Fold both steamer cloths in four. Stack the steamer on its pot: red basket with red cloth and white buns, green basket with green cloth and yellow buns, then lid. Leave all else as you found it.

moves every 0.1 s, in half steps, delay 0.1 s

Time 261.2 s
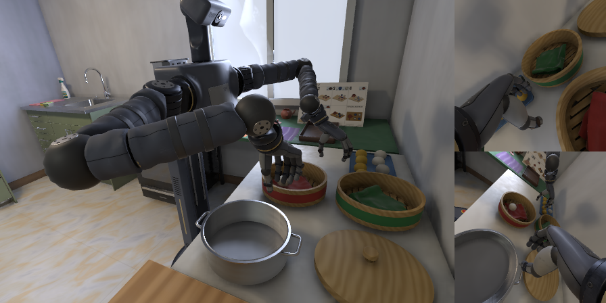C523 R524574373500600500562500579035t515522624i521572625m504572625r488573622l472574609e435537339 L600600457500600500421500561066t515494624i521413625m504413625r487412622l472411609e587525550

L591504522495522496500
L590504520497522495500
L588504521498522497500
L586506518496522498500
L585508516496522498500
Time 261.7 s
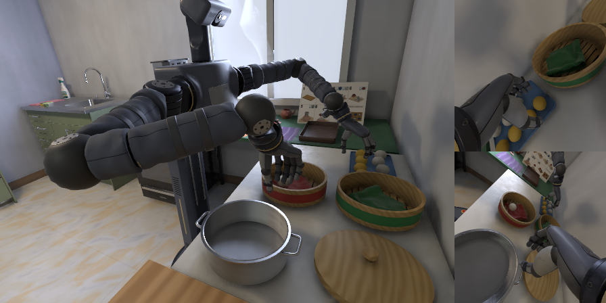C523 R524574373500600500562500579035t515522624i521572625m504572625r488573622l472574609e435537339 L624602462502600497435504576066t515494624i521413625m504413625r487412622l472411609e585524553

L579510515498522497500
L577510514498520497500
L570514511498518497500
L564520508498518497500
L557542505499516498500
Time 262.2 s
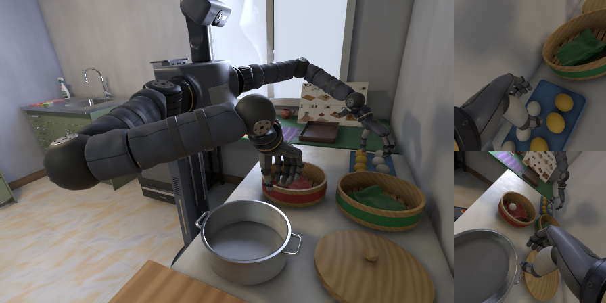C523 R524574373500600500562500579035t515522624i521572625m504572625r488573622l472574609e435537339 L644605465503600494450507586066t515494624i521413625m504413625r487412622l472411609e588528547

L550562502500514500500t500499500i500501500m500501500
L531570500500510500500
L509564499r500501500
L499548503
L499532503
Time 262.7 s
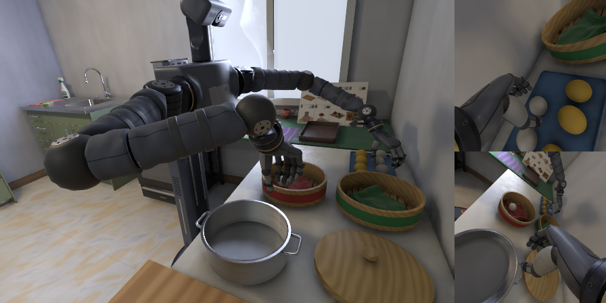C523 R524574373500600500562500579035t515522624i521572625m504572625r488573622l472574609e435537339 L653620466502600494458507590065t515493624i521413625m504413625r487413622l472411609e590541540

L500518500
hold
hold
hold
hold
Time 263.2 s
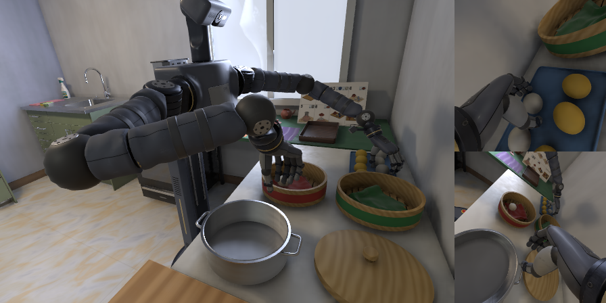C523 R524574373500600500562500579035t515522624i521572625m504572625r488573622l472574609e435537339 L653623466503600493458507590065t515493624i521413625m504413625r487413622l472411609e590543539

hold
Lt500497500i500501500r500504500l500504500
Lt500494500i500502500m500501500l500504500
Lt500498500i500501500l500503500
Lt500495500i500503500m500502500l499499499
Lt500499500m500503500l499495498
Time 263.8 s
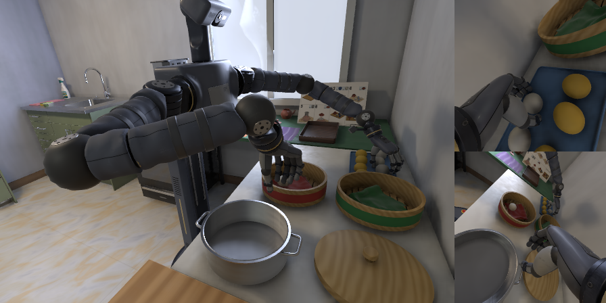C523 R524574373500600500562500579035t515522624i521572625m504572625r488573622l472574609e435537339 L653623466503600493458507590057t515488624i521417625m504415625r487417622l473418611e590542539

Lt500496500m500501500l499497498
Lt500496500i500502500m500501500r500504500l499501498
Lt500498500i500504500m500505500l499497498
Li500504500
Lt500499500i500501500m501500500l500500499
Lt500495500i500502500m500499500
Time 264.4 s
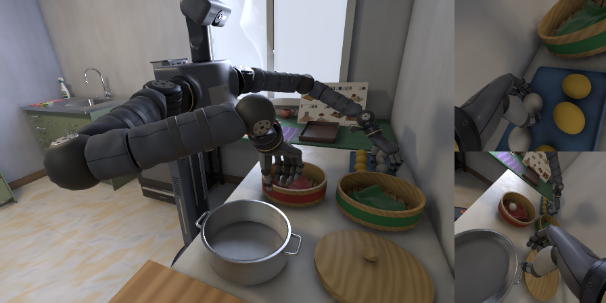C523 R524574373500600500562500579035t515522624i521572625m504572625r488573622l472574609e435537339 L653623466503600493458507590050t516485624i521421625m504420625r488421622l472416609e590542539

Lt499500500i500501500m500501500
Lt499497500i500505500m500505500r500504500l500505500
Lm500505500
Lt500499500i500501500m500501500
Lt501496500i500501500r500503500l500503500
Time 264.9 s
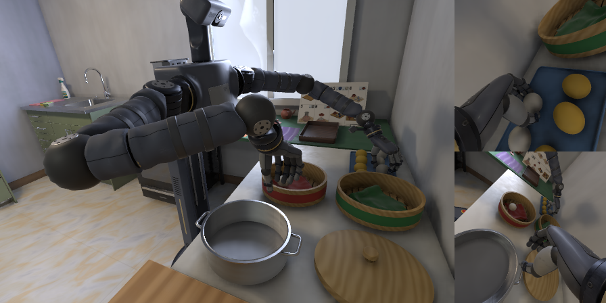C523 R524574373500600500562500579035t515522624i521572625m504572625r488573622l472574609e435537339 L653623466503600493458507590044t515482624i521423626m504422625r488426622l473424609e590542539

hold
Li500503500m500501500r500503500l500503500
hold
Lt500497500i500504500r500502500l500502500
Lt500496500m500501500
L500492500i500504499r500501500
L500480500t500495499m500502499r500501500l500501500
L497466499t500496499r500501500
L492454502t500497500i500502500m500501500l500501500e499466517
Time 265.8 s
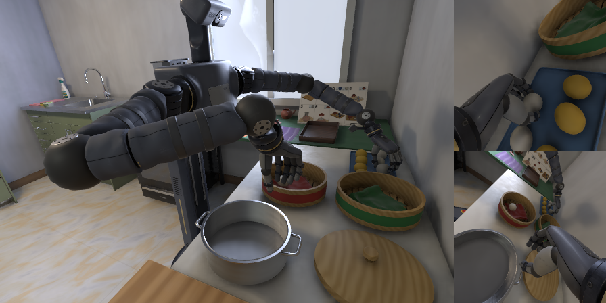C523 R524574373500600500562500579035t515522624i521572625m504572625r488573622l472574609e435537339 L653621466503600493457507590042t515481624i521424625m504424625r488429622l472427609e590540540

L480442503502496499500e497452525
L461436498503490501500t501496500i500503500e492436533
L440440494501486502500m500501500r500501500l500501500
L425450492501482502500t501497499e484444535
L421464490502480503500e483470534
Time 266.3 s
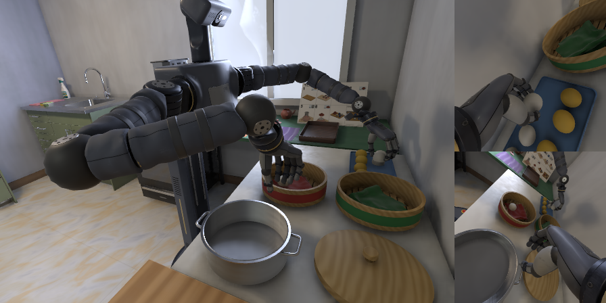C523 R524574373500600500562500579035t515522624i521572625m504572625r488573622l472574609e435537339 L643606465504600495451506587041t515481625i521425626m504424625r488430622l472428609e588525549

L426480487502482503500t500498500i499502500e487484524
L429490483502484503500t500498500e492496514
L427492477502484503500e498502504
L426494470501482502500e502504496
L424494467501484502500t500498500
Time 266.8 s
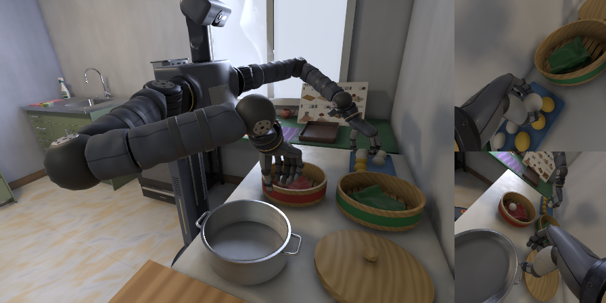C523 R524574373500600500562500579035t515522624i521572625m504572625r488573622l472574609e435536339 L623601461502600497437503578041t515481625i521425626m504424625r488431622l472428609e586524553

L423494465501484502500
L421496466504484502500
L420496465502486503500
L420496465502488503500
L418498466501488502500e521500447
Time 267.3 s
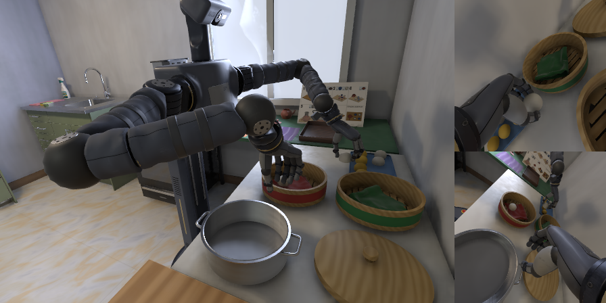C523 R524574373500600500562500579035t515522624i521572625m504572625r488573622l472574609e435536339 L602600452501600499427502568041t515481625i521425626m504425625r488431622l472428609e589526545

L419498467501490502500
L420500469501492502500
L419502472501494502500
L416502474500496500500
L413504473500496500500e513512414
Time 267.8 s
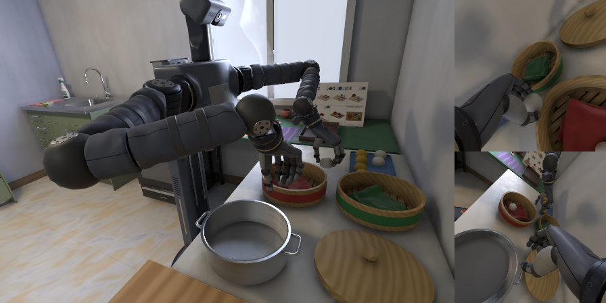C523 R524574373500600500562500579035t515522624i521572625m504572625r488573622l472574609e435536339 L580600444500600500422500562041t515481625i521425626m504425625r488431622l472428609e594529529

L412506472
L413510473503498501500
L418512480501498502500
L429516487500498500500
L440530494e491536435
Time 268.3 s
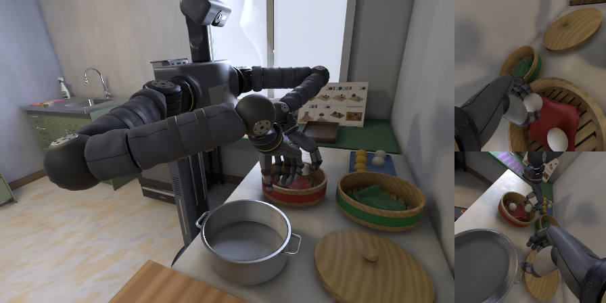C523 R524574373500600500562500579035t515522624i521572625m504572625r488573622l472574609e435537339 L558602438500600500420500560041t515481625i521425626m504425625r488431622l472428609e595535505

L449552501e488542446
L464564503
L482566504
L493556504
L498542504
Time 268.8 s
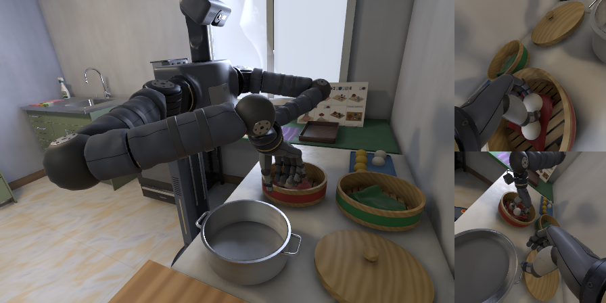C523 R524574373500600500562500579035t515522624i521572625m504572625r488573622l472574609e435537339 L548617438500600500420500560041t515481625i521425626m504425625r488431622l472428609e592547498

L500526500
hold
hold
hold
hold
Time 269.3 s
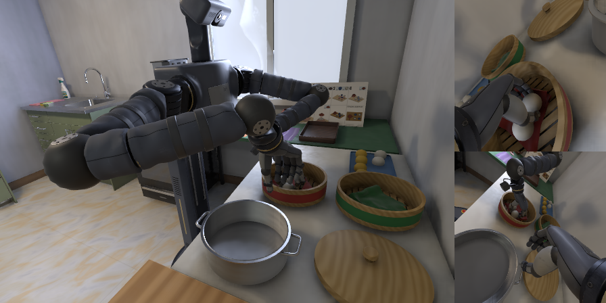C523 R524574373500600500562500579035t515522624i521572625m504572625r488573622l472574609e435537339 L548621438500600500420500560041t515481625i521425626m504425625r488431622l472428609e591549498

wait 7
Lt500500499i501500500m500499500r500497500l500497500
Lt500502500i500499500r500493500l500493500
Li500498500r500492500l500493500
Lt500502500m500499500r500495500l500495500
hold
L499500503t500505500i500495500m500495500r500495500l500495500
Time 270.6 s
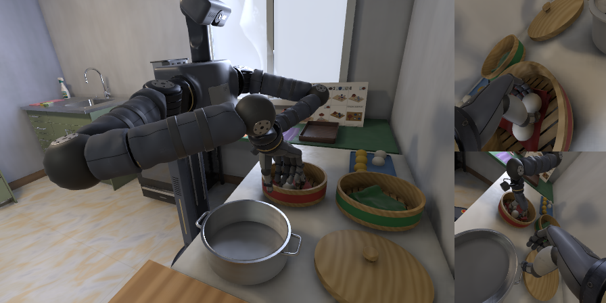C523 R524574373500600500562500579035t515522624i521572625m504572625r488573622l472574609e435537339 L548621438500600500420500560045t515483625i521423626m504423625r488423622l472421609e591549498

hold
hold
hold
L500492500t500504500i500496500m500496500r500496500l500496500e501490495
L500482500
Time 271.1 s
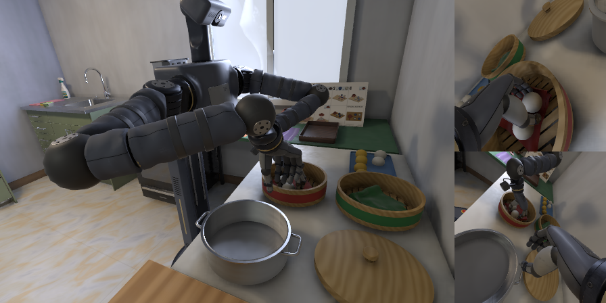C523 R524574373500600500562500579035t515522624i521572625m504572625r488573622l472574609e435537339 L548621438500600500420500560054t515488625i521419626m504419625r488418622l472416609e591549498

L502466499l500497500
L502448499
L508442498t500502500i500498500m500498500r500498500l500499500e508462505
L520446497e511454514
L530454496m500498500l500499500
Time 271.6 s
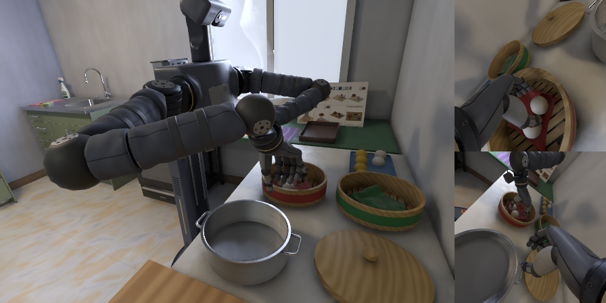C523 R524574373500600500562500579035t515522624i521572625m504572625r488573622l472574609e435537339 L549610438500600500420500560063t515492625i521414626m504414625r487414622l472412609e593540499

L537462496
L536472497t501501500i500499500r500499500l501499500
L530482496
L520490497t500501500
hold
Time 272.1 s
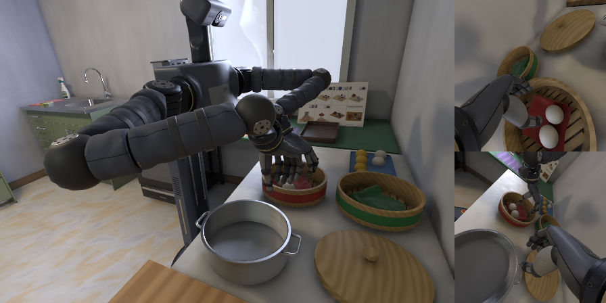C523 R524574373500600500562500579035t515522624i521572625m504572625r488573622l472574609e435537339 L558602437500600500420500560065t515493625i521413626m504413625r487412622l473410609e595534506

hold
L500500500
hold
L507500503
L517498508
L531496516500502500500
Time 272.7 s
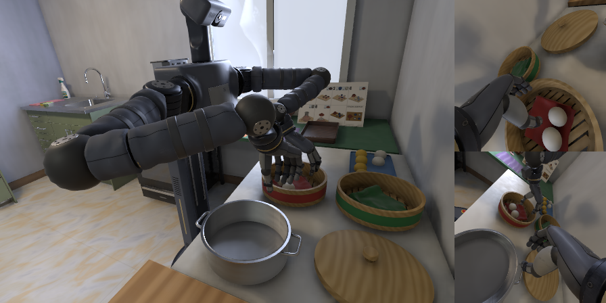C523 R524574373500600500562500579035t515522624i521572625m504572625r488573622l472574609e435537339 L560602438500600500420500560066t515494625i521413626m504413625r487412622l473410609e595533509

L544496522e503482562
L558496530500504500500e498478577
L569496535500504500500e493478589
L572498538500506500500e489482593
L574496537500506500500e483482590
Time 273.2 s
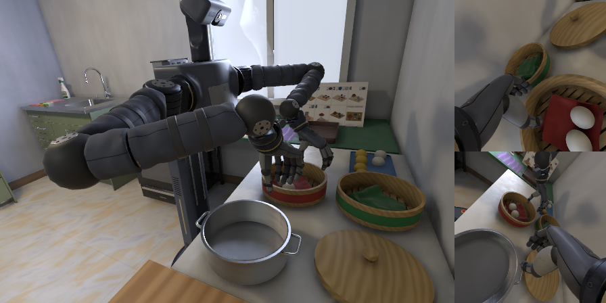C523 R524574373500600500562500579035t515522624i521572625m504572625r488573622l472574609e435537339 L576601445500600500422500563066t515494625i521413626m504413625r487412622l473410609e594528529

L574496537500506500500e479482581
L573498539500506500500
L575500538500506500500
L575500538500506500500
L575500538499508498500
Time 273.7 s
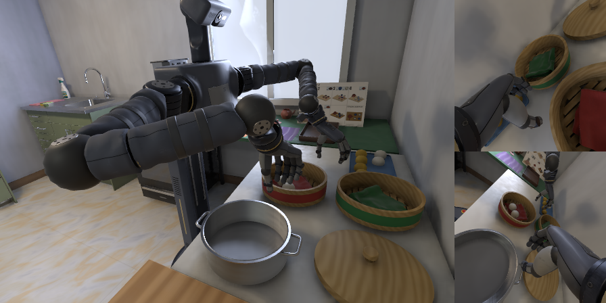C523 R524574373500600500562500579035t515522624i521572625m504572625r488573622l472574609e435537339 L596600455500600500426499568066t515494625i521413626m504413625r487412622l473410609e588526548

L576500540497508499500
L578500546497508499500e474494542
L579502548499508498500e479492534
L580502547498510497500e482496528
L580504547496510498500
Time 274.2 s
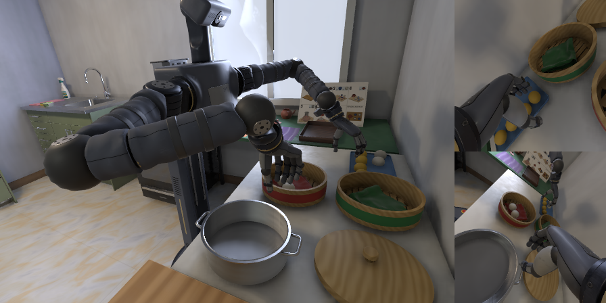C523 R524574373500600500562500579035t515522624i521572625m504572625r488573622l472574609e435536339 L616601467501600499432501573066t515494625i521413626m504413625r487412622l473410609e582524559

L579506548496510498500
L579504545498512497500e491508512
L577506545498512497500
L574508541498512497500
L573506535498512497500
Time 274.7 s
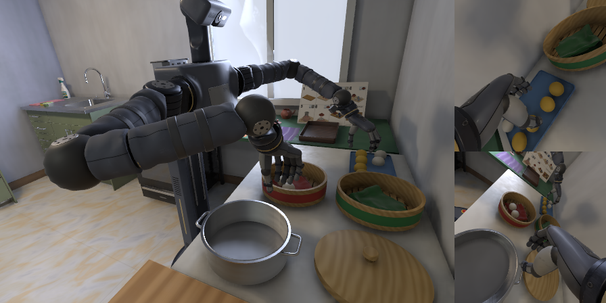C523 R524574373500600500562500579035t515522624i521572625m504572625r488573622l472574609e435537339 L637602479502600496440505580066t515494625i521413626m504413625r487412622l473410609e580526562

L569508528498512497500
L563512522498512497500
L559516516499512498500
L556530510500514500500
L551554504500516500500
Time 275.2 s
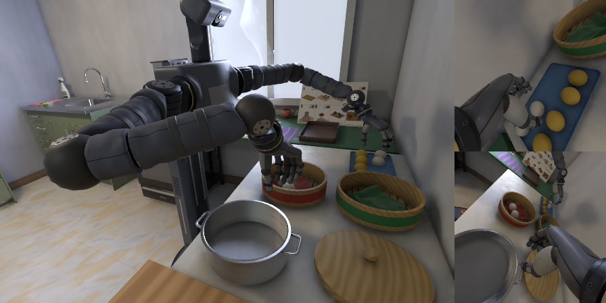C523 R524574373500600500562500579035t515522624i521572625m504572625r488573622l472574609e435537339 L654607484503600494449507586066t515494625i521413626m504413625r487412622l473410609e585532554

L538570500499512498500t500499500m500501500r500501500
L519568500t500497500i500501500
L507554503t500499500i500499500l500501500
L499540503t500497500i500501500m500501500
L498526501t500501500m500499500
